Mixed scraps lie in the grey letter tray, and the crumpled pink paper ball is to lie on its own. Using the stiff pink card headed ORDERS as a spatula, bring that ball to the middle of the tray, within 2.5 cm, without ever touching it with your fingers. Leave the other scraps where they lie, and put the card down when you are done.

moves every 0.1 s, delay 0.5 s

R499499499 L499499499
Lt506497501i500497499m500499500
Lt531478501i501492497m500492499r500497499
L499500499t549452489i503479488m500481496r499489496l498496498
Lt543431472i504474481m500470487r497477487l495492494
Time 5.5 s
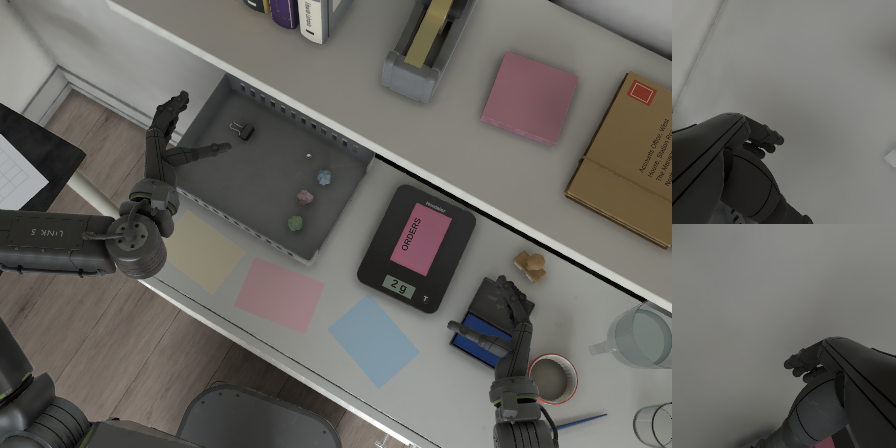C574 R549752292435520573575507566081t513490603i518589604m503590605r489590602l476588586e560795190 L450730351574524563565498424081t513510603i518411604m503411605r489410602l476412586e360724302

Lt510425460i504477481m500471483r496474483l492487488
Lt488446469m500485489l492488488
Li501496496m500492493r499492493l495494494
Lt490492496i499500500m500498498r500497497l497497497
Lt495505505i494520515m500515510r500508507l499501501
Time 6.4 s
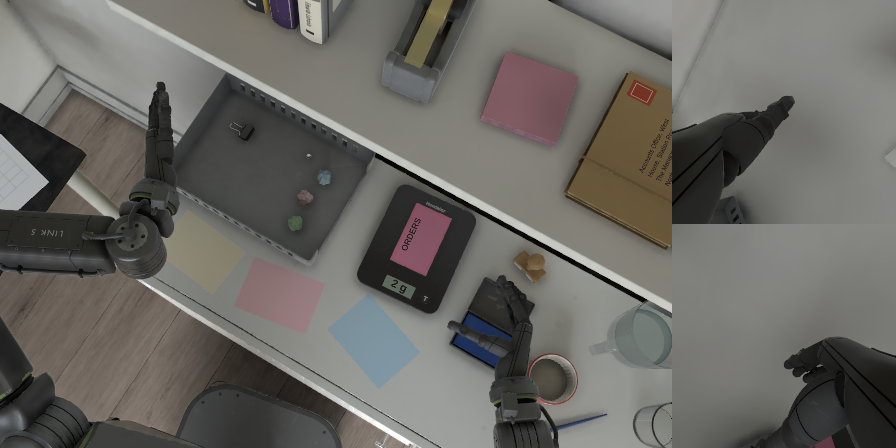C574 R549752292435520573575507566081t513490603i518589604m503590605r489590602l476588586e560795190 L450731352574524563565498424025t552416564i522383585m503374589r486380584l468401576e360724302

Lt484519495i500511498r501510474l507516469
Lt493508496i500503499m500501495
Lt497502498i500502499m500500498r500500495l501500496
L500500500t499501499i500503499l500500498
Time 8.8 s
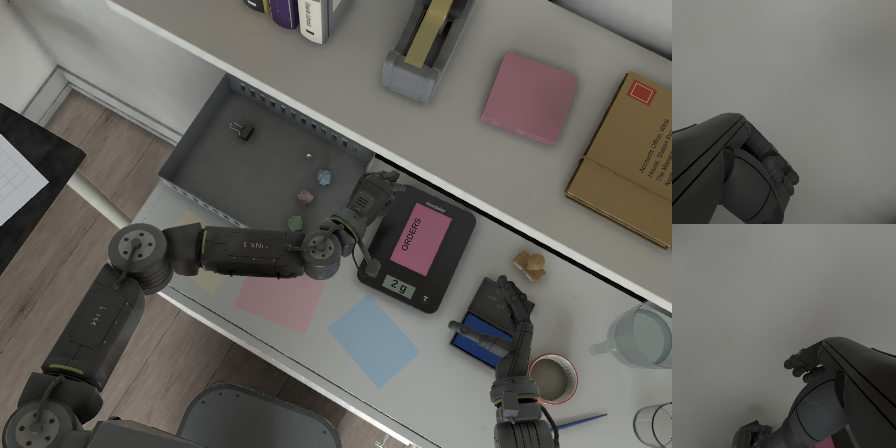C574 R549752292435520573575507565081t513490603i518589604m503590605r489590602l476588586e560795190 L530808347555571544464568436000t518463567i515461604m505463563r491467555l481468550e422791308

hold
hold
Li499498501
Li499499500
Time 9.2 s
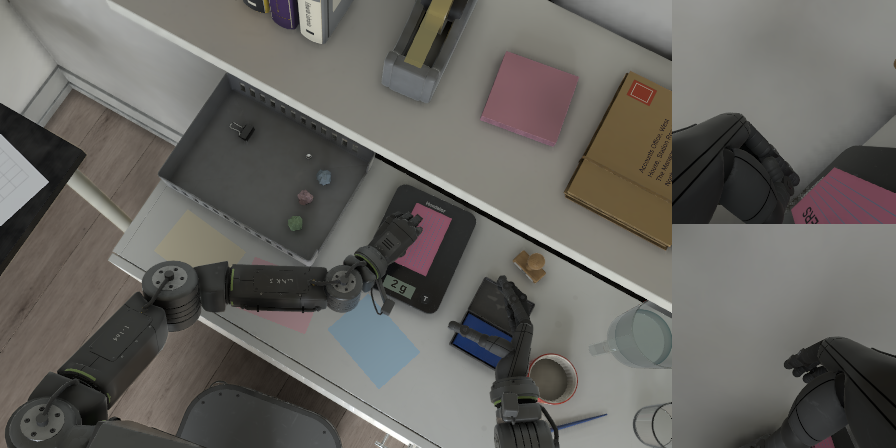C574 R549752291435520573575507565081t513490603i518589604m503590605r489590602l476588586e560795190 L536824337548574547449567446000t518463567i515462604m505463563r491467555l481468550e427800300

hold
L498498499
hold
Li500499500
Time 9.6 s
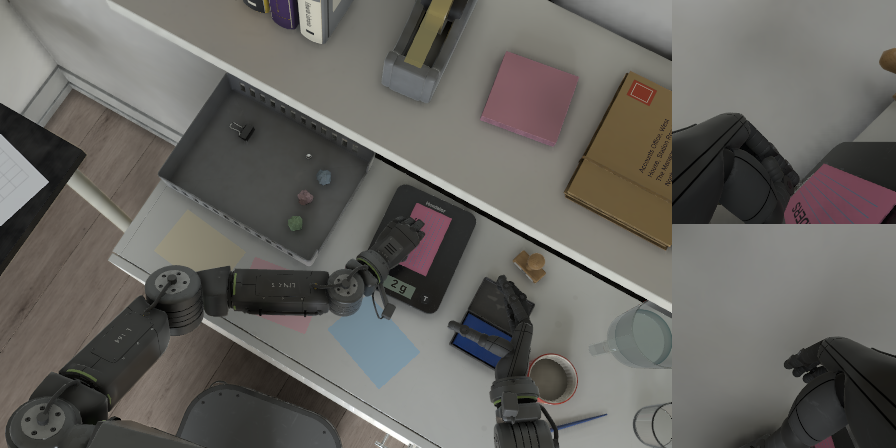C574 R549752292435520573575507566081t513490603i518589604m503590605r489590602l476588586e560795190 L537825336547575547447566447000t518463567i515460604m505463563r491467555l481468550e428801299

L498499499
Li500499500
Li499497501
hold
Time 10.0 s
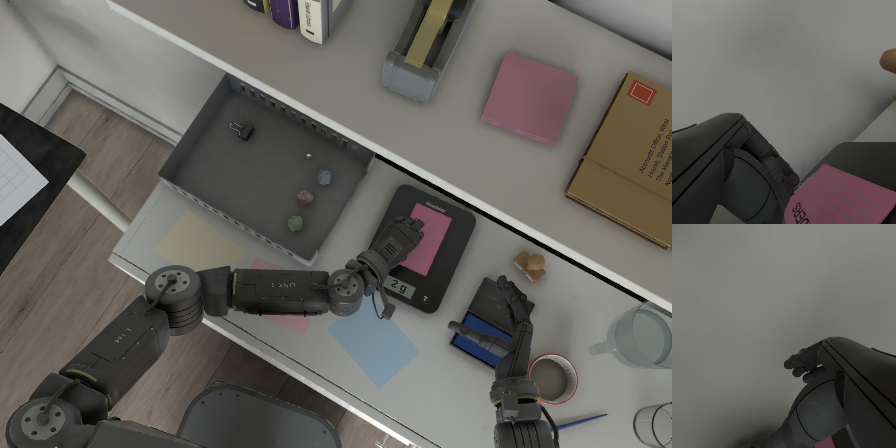C574 R549752292435520573575507566081t513490603i518589604m503590605r489590602l476588586e560795190 L537825336547575547447566447000t518463567i515462604m505463563r491467555l481468550e428801299

L499500499
L499502498e502497501
L499504498e502496501
L499505498501501500500e502495502
L499506498e502497501
L499506498e502499499
L499506498e502501498
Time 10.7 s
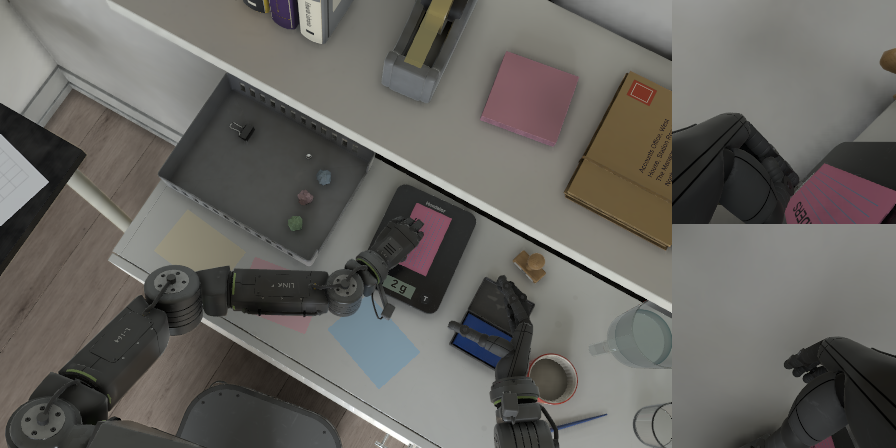C574 R549752292435520573575507566081t513490603i518589604m503590605r489590602l476588586e560795190 L537825336547575547447566447000t518463567i515461604m505463563r491467555l481468550e428801299

L499505498e503502497
L499506498500500499500e503503497
L499506498
L499506498
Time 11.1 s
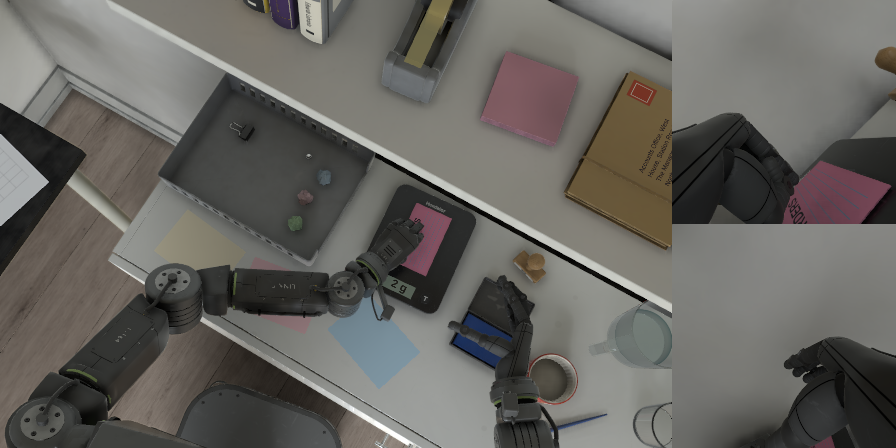C574 R549752292435520573575507565081t513490603i518589604m503590605r489590602l476588586e560795190 L537827335547574547447567448000t518463567i515461604m505463563r491467555l481468550e428800300

L499506499
L499506499
L499507499
L499506499
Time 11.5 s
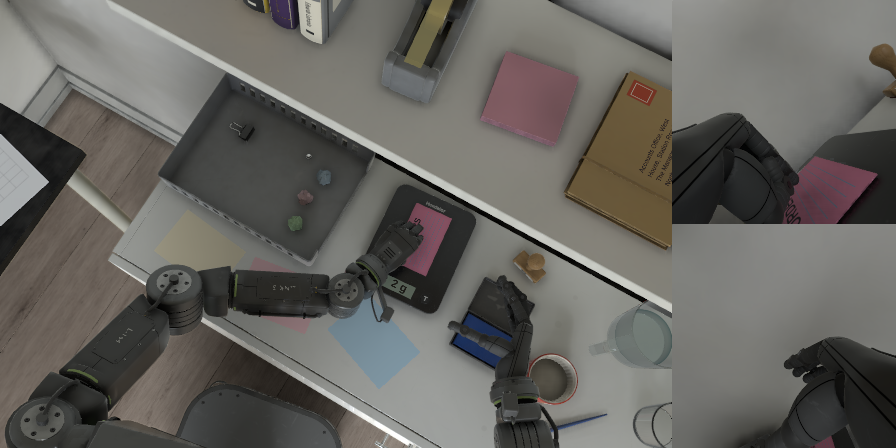C574 R549752292435520573575507566081t513490603i518589604m503590605r489590602l476588586e560795190 L537829335548574547447567448000t518463567i515461604m505463563r491467555l481468550e428800299

L499507500
L499498500
hold
hold
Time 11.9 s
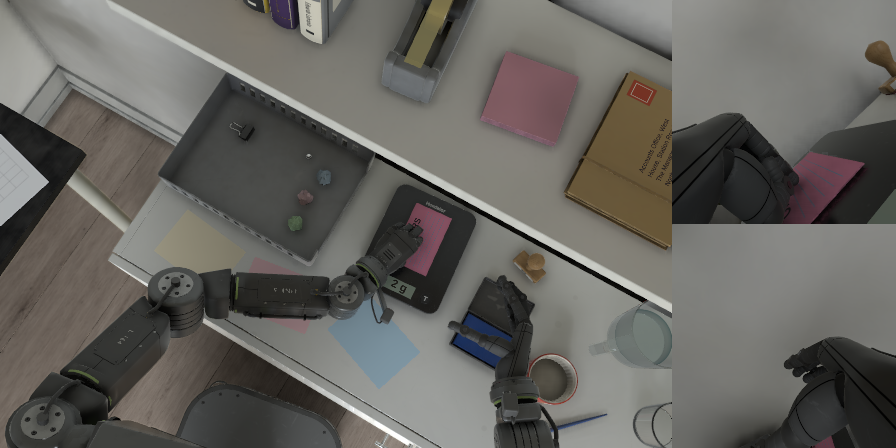C574 R549752292435520573575507566081t513490603i518589604m503590605r489590602l476588586e560795190 L537832334548574547447567448000t518463567i515461604m505463563r491467555l481468550e429801298

Li500501500
hold
hold
L495501496
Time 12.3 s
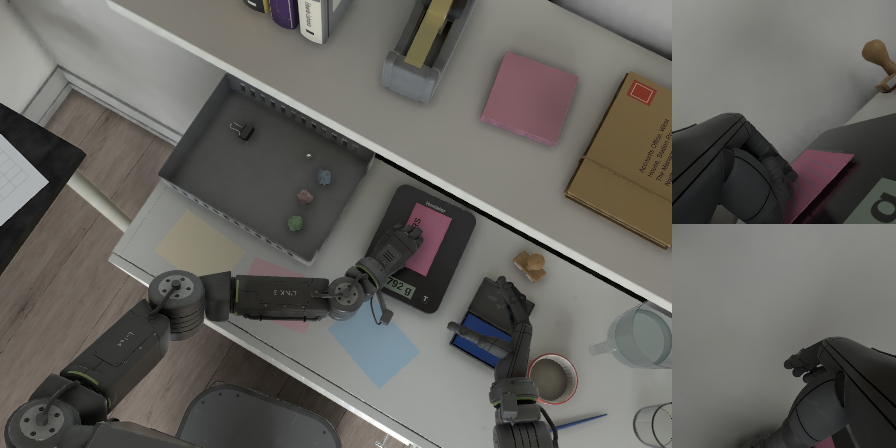C574 R549752291435520573575507566081t513490603i518589604m503590605r489590602l476588586e560795190 L537832334548574547447568448000t518463567i514458605m505463563r491467555l481468550e429802298

L491502491
L487502484
L484501477
L483500473i501503499e484509501
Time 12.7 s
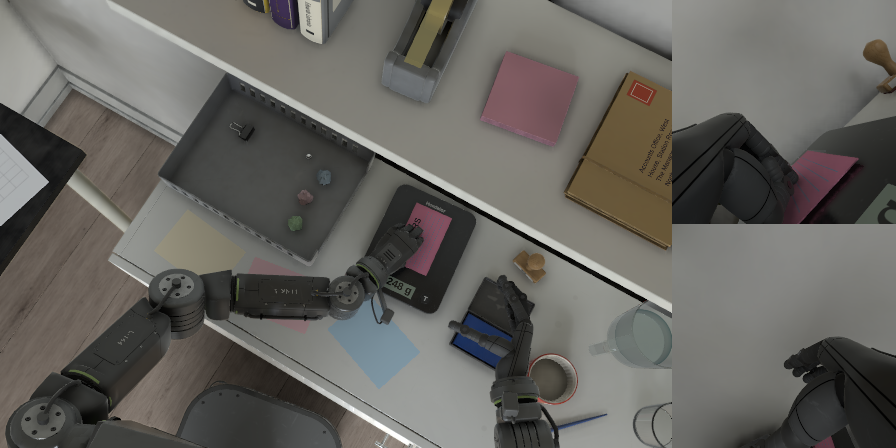C574 R549752292435520573575507566081t513490603i518589604m503590605r489590602l476588586e560795190 L537832334548574547447567448000t518463567i514459605m505463563r491467555l481468550e429802298

L482500471i501504499e485508501
L483500470
L484501469i500504499
L484501469i500505498
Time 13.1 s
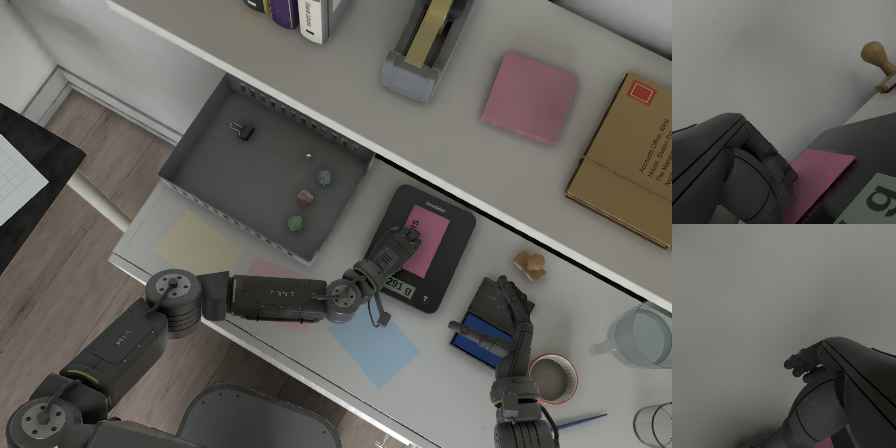C574 R549752292435520573575507566081t513490603i518589604m503590605r489590602l476588586e560795190 L534832331548574547447567448000t518463567i514457605m505463563r491467555l481468550e425804298

L484501469
L486500471i501505498
L488500476i500503499e494506497
L492496483
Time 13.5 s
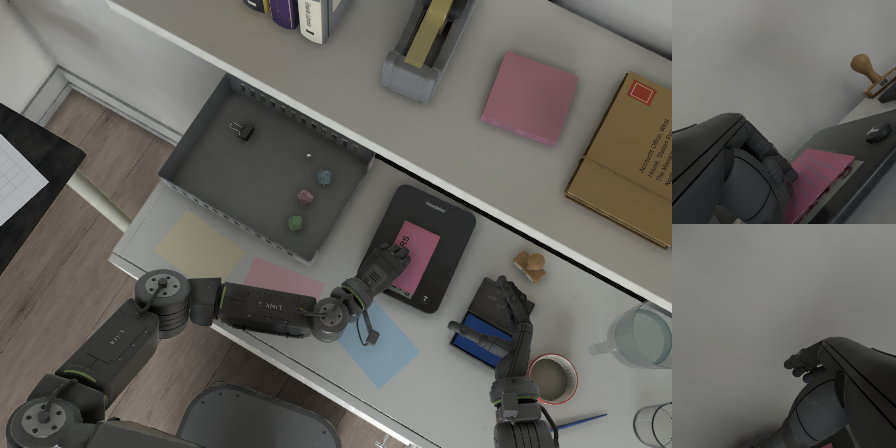C574 R549752292435520573575507566081t513490603i518589604m503590605r489590602l476588586e560795190 L530832323548574547447567448000t518463567i514457605m505463563r491467555l481468550e421806298

L495491491
L496480494501500499500i501504499
L495469492502500498500
L492461485503500497500i500499500e500494506
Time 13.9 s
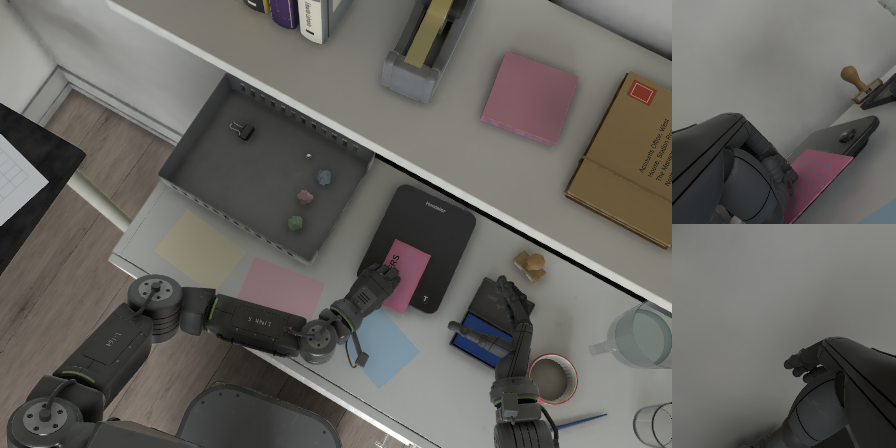C574 R549752291435520573575507566081t513490603i518589604m503590605r489590602l476588586e560795190 L524832313548574547447567448000t518463567i514459605m505463563r491467555l481468550e416810296

L489460479504500497500e499499501
L490472481
L494485489
L497495496
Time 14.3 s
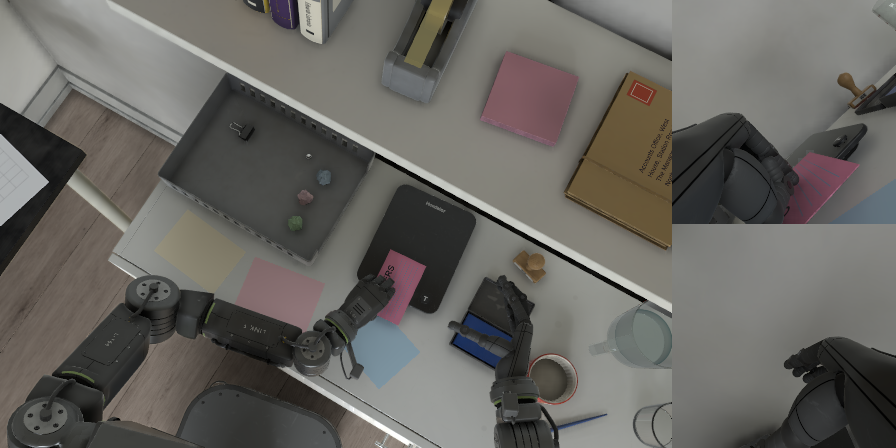C574 R549752292435520573575507566081t513490603i518589604m503590605r489590602l476588586e560795190 L523830309548574547447567448000t518463567i515461604m505463563r491467555l481468550e416810297

hold
hold
hold
Lt500499502i499496501
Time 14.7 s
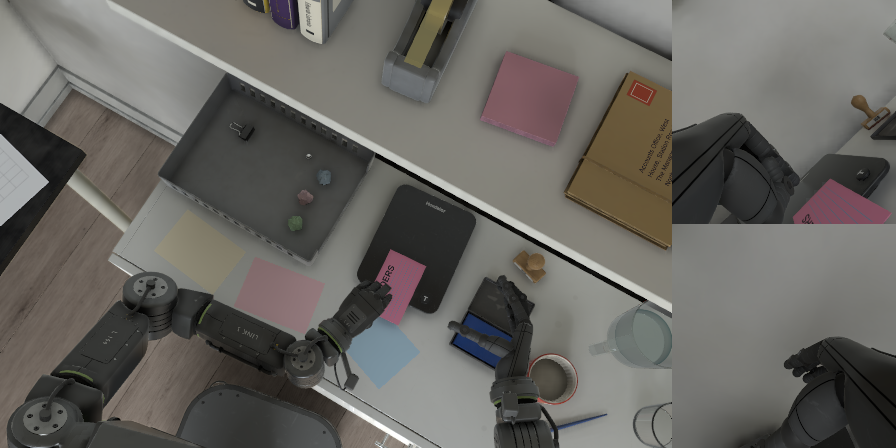C574 R549752291435520573575507566081t513490603i518589604m503590605r489590602l476588586e560795190 L520817304550571550449571451000t518463567i515462604m505463563r491467555l481468550e415810298

Lt499501514i499484504m500499509r500501504l500500501
Lt497515532i499467504m499488529r500498522l501502512
Lt495539534i501461501m498469539r498476543l499491532
Lt496543522i503465498m499452532r497452542l495464539
Lt498533506i502478497m500457514r497447523l494445523
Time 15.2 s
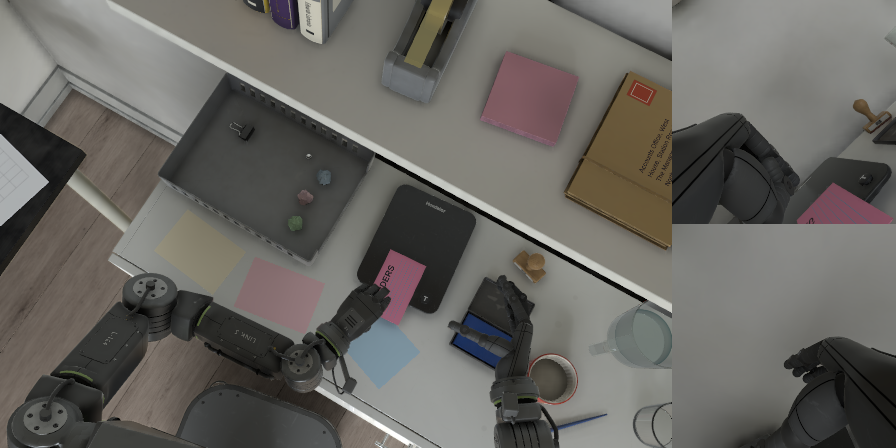C574 R549752292435520573575507566081t513490603i518589604m503590605r489590602l476588586e560795190 L520817303550570550449571451000t518463568i515462604m505463563r491467555l481468550e415810298

Lt500516498i503485496m500479502r500464504l496455504
Lm500490499r501484498l500480496
Lt500503499i501496499r501494499l501492496
Lm500497500l500495497
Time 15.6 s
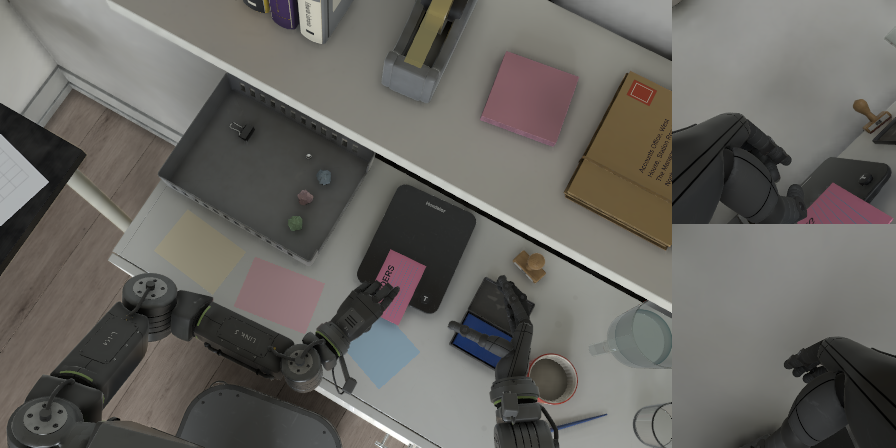C574 R549752292435520573575507566081t513490603i518589604m503590605r489590602l476588586e560795190 L520817303550570550449571451051t513494605i515425608m503436603r489447598l480460583e415810298

L499499499t500495501i500504501m500502500r500501500l500502501
L498501496500500499500t500488501i500512501m500508500r500508500l500509504
L497503493t500484501i500514501m500512500r500512500l500511504e498510491
L495505489501500498500t500487500i500512500m500512500r500511500l500511502e497515487
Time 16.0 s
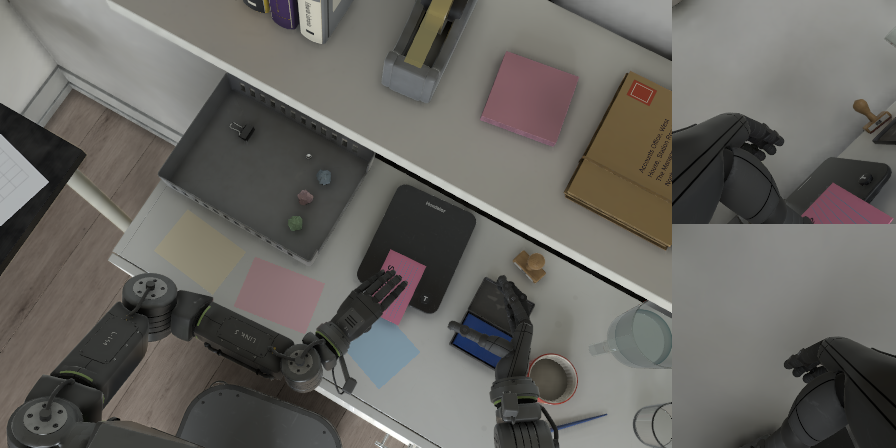C574 R549752292435520573575507566081t513490603i518589604m503590605r489590602l476588586e560795190 L520817303550570550450571451081t513510603i518411604m503411605r489411602l477416588e415810298

L494507487t500488500i500512500m500512500r500511500l500512500e496517484
L493507486501499498500t500486500i500512500m500512500r500512500e495516484
L493508486t500486500i500512500m500512500r500511500l500509500e495515484
L494508487501500499500i500511500m500512500r500512500e495515484
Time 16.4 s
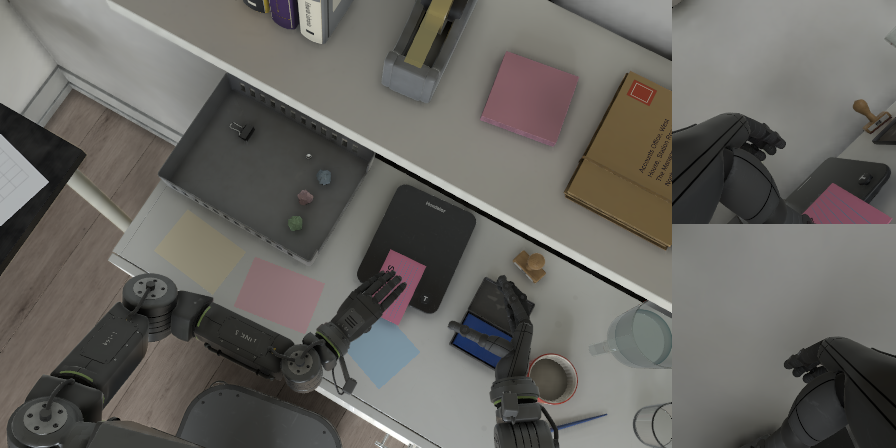C574 R549752292435520573575507566081t513490603i518589604m503590605r489590602l476588586e560795190 L520817302551570550450571451067t513500604i518422605m503418605r489417602l477424591e415810297

L494509488501500499500t500497500i500505500m500510500r500511500l500505500e495514484
L495509489501500499500t500498500i500504500m500505500r500505500e495513484
L495509490m500500499r500504500e495512484
L496509492501500499500t500495499i500504499m500500499e495512485
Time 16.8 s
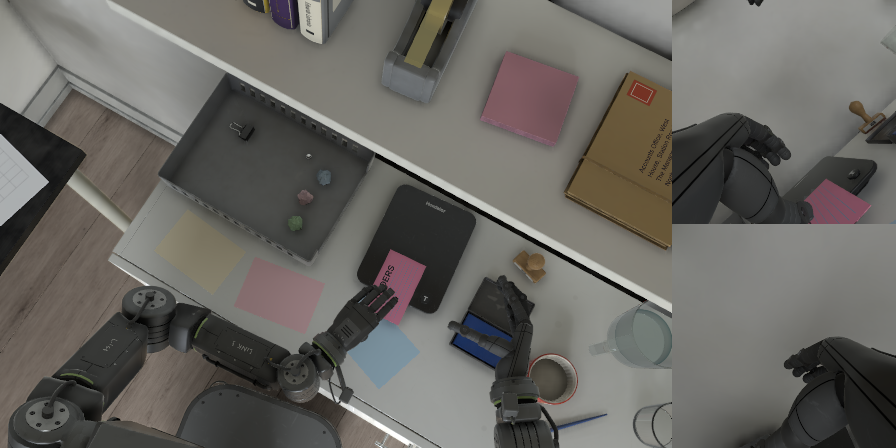C574 R549752292435520573575507566081t513490603i518589604m503590605r489590602l476588586e560795190 L518819299552569551451573451041t513486604i518434605m503431605r490430602l477436591e413815293

L496509493t500501500i500501500e496511485
L497509495501500499500t500497499i500502499m500502500
L498509496t500496499i500502500m500502500
L499510498
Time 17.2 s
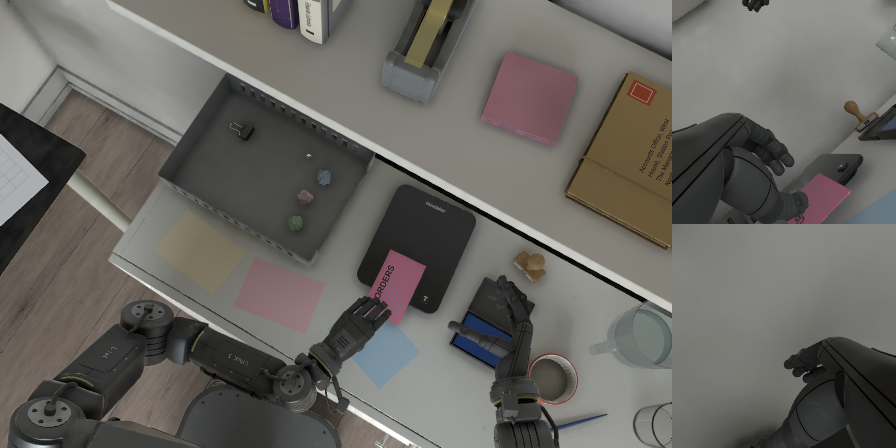C574 R549752292435520573575507566081t513490603i518589604m503590605r489590602l476588586e560795190 L517823295552568552452574452025t513479605i517443605m503442605r490441602l477442592e411820286

L499510499t500502501i500498501m500500501
L499510501m500500501
L500509501
L500509503
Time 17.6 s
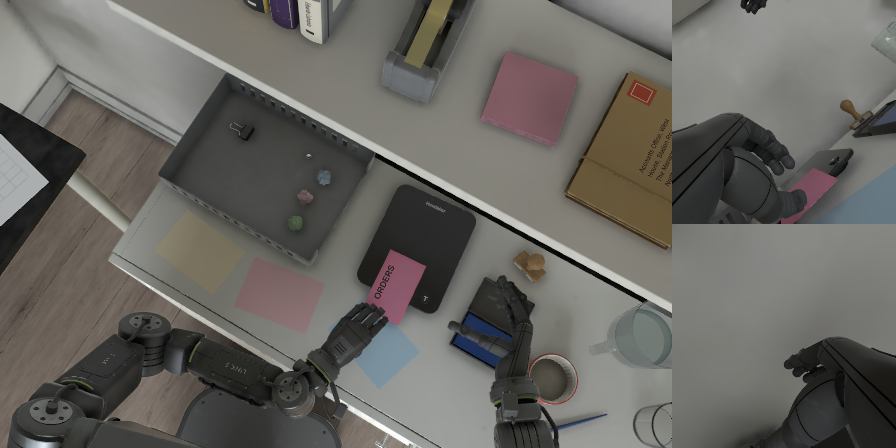C574 R549752292435520573575507566081t513490603i518589604m503590605r489590602l476588586e560795190 L516826293553567552453574453020t513476604i517446605m504443605r490443602l477442592e410824282

L501509504
L502507506
L503504509
L504502512
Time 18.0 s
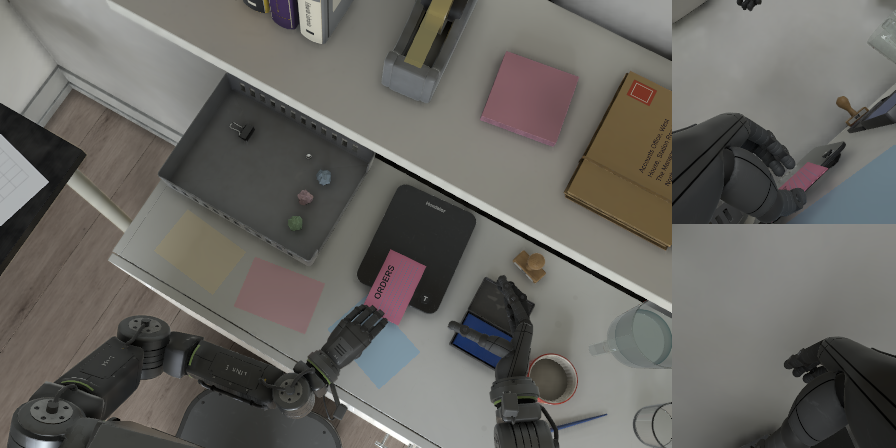C574 R549752292435520573575507566081t513490603i518589604m503590605r489590602l476588586e560795190 L516829293553567552453575453022t513477604i517444606m503443606r490443602l477442592e409824282

L505500513
L506500513
L506499513
L504499510
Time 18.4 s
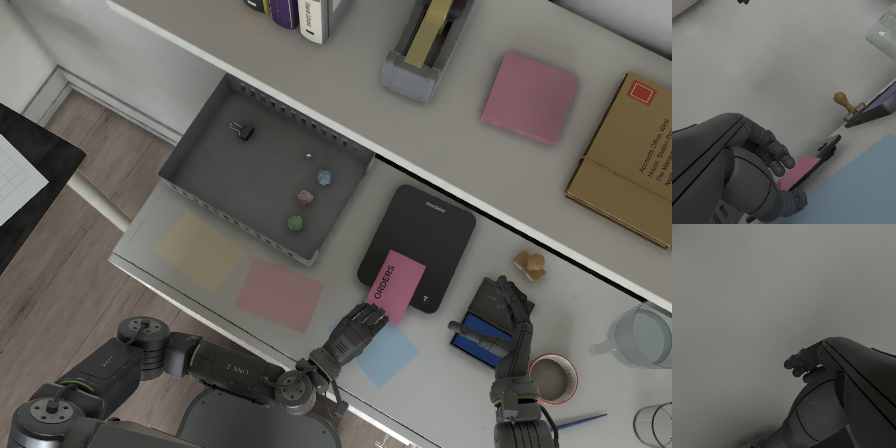C574 R549752292435520573575507565081t513490603i518589604m503590605r489590602l476588586e560795190 L517832295553567552453574453022t513478605i517444606m504443606r490443602l477442592e409824281

L501498506t500498500i500503500m500502500r500502500l500501500
L499497502t500494500i500506500m500506500r500506500l500505500
L499496500i500506500e502497504
L498495499t500495500i500506500m500506500r500506500l500505500
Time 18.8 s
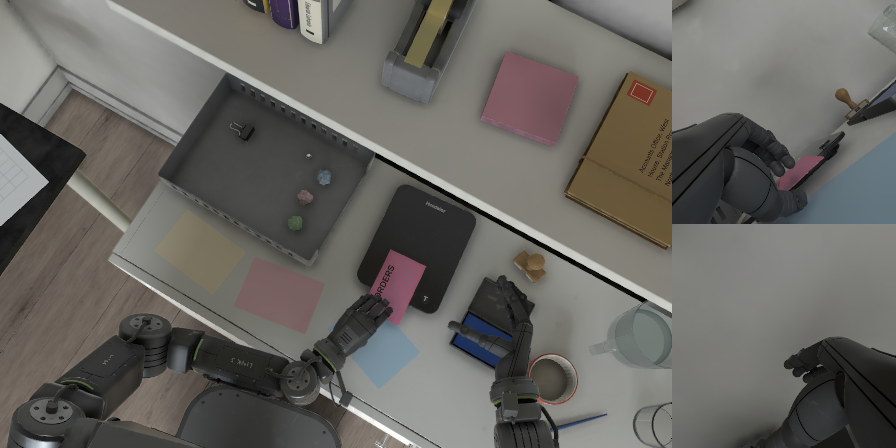C574 R549752292435520573575507565081t513490603i518589604m503590605r489590602l476588586e560795190 L519832300553567552453574453022t513478605i517444606m504443606r490443602l477442592e411823283

L498494498t500495500i500506500m500506500r500506500l500505500
L498493498t500495500i500507500m500506500r500506500l500505500
L499492499t500495500i500507500m500506500r500506500l500505500
L499491500m500506499r500505500l500505500
